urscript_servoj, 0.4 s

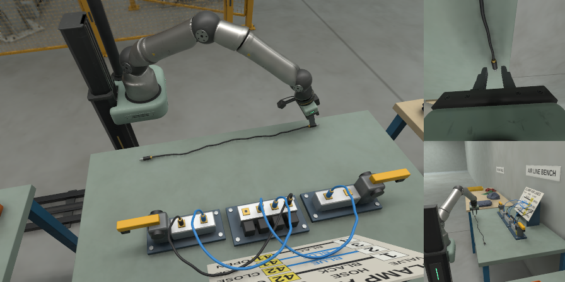R joints 33 54 8 67 8 38 -35, 706 -317 52, 40 0 -92, 1 100 0, 31. Torso joints 521. Base. Camera 201 -990 821, 9 64 -76, 98 -18 -3
servoj([0.5765, 0.9501, 0.1385, 1.1756, 0.1360, 0.6606, -0.6032])
rq_move(184)
set_torso([0.521])
set_base([0.000, 0.000, 0.0000])

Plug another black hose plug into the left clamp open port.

servoj([0.5700, 1.0330, 0.1472, 1.0987, 0.1293, 0.6600, -0.6260])
